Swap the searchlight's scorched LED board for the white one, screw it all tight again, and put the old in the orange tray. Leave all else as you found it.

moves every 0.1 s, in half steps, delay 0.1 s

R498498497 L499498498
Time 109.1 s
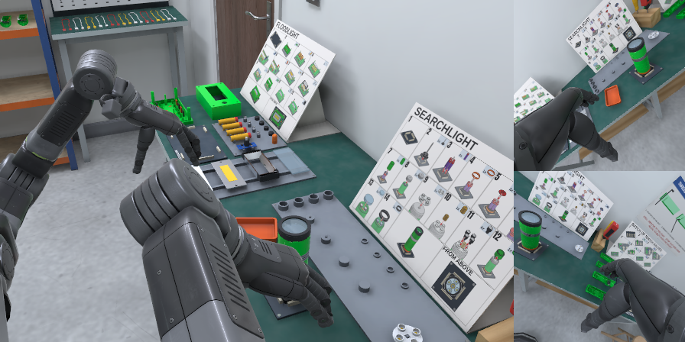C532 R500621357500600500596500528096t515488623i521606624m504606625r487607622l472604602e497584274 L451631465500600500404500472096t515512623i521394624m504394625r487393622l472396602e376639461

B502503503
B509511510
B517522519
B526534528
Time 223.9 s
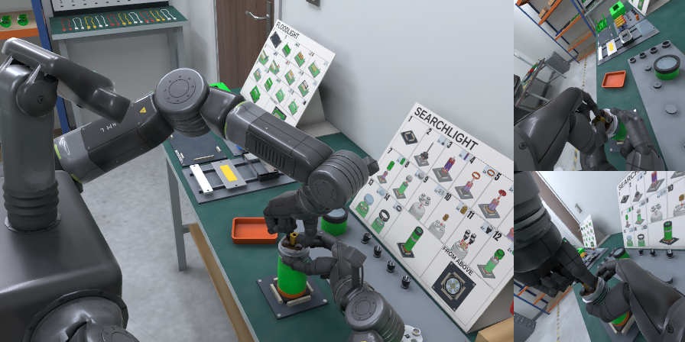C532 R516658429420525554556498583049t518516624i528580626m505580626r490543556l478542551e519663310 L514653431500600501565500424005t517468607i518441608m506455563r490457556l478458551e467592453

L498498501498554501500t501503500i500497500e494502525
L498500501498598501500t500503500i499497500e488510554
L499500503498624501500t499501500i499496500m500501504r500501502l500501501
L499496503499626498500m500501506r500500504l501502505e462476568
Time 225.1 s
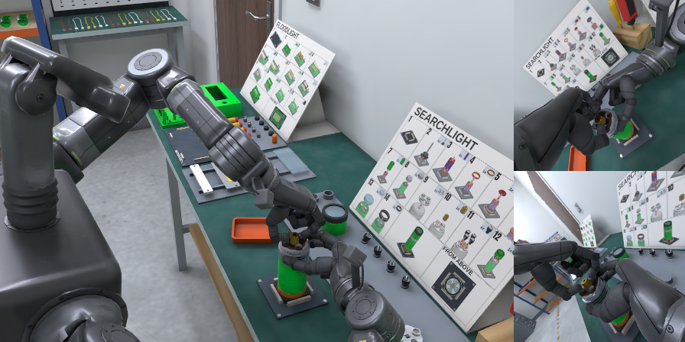C532 R516658429420525554556498583049t518516624i529579625m505580625r490543556l478542551e518662309 L514653431499600501400499493011t517471607i517434608m506456574r490460565l478461559e442599495

L501500502497594499500
L501500502498590501500
L503500501498590501500
L502498499500594500500e530594496
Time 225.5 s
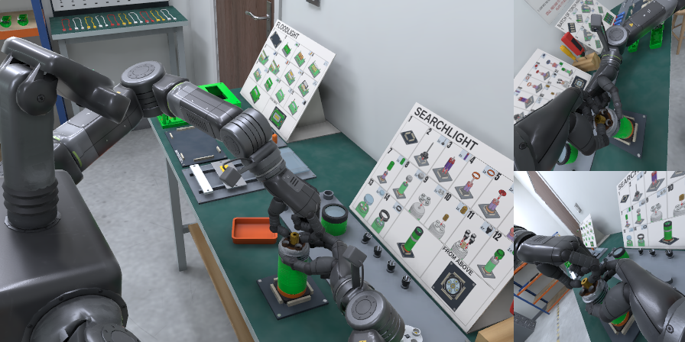C532 R516658429420525554556498583049t518516624i529579625m505580625r490543556l478542551e518662309 L515653431500600501417499555011t517471607i517434608m506456574r490460566l478461559e440609500

L501500497500602500500e553624475
L497504499498610501500t500496500i500504500e565608453
L497502499498618501500t501495500i501505500
L496498498500610500500i501505500
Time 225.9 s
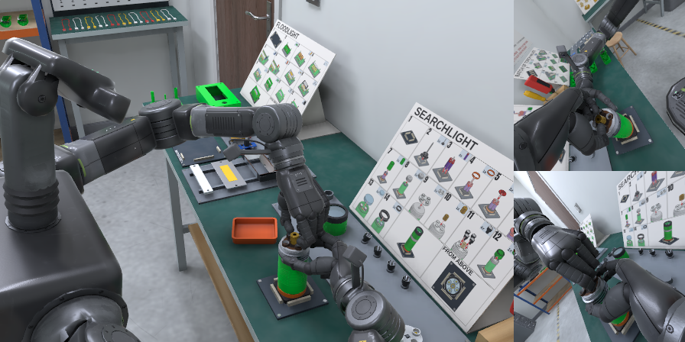C532 R516658429420525554556498583049t518515624i529579625m505580625r490543556l478542551e519663309 L515653431500600500474500596008t517470607i518436608m506456574r490460566l478461559e451628492

L498498497500570500500t500498500i501505500
Lt500502499i500502499
L498498501503504501500t500498498i501503498m500500498r500500498l501500499
Lt500494496i501505496m500500497r500500497l501500497
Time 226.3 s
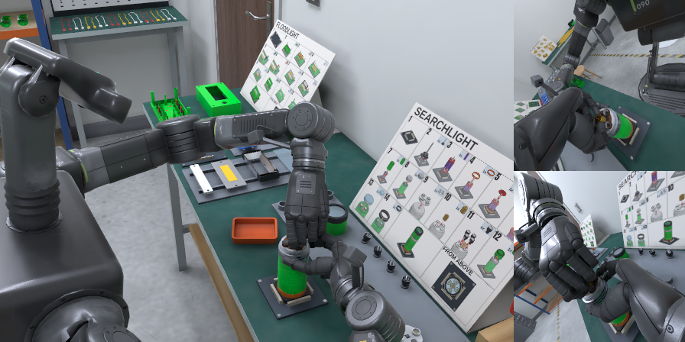C532 R516658429420525554556498583049t519515624i529579625m505580625r490543556l478542551e519662309 L515653431500600499515501599006t518469607i518440608m506456574r490460566l478461559e457628486

Lm500500497
L499500503500466500500t501493497i501507497m500500497r500500497
L499498503500422500500m500500497r500500497l501499498
L498498504500392500500m500500497l501499498e438494563
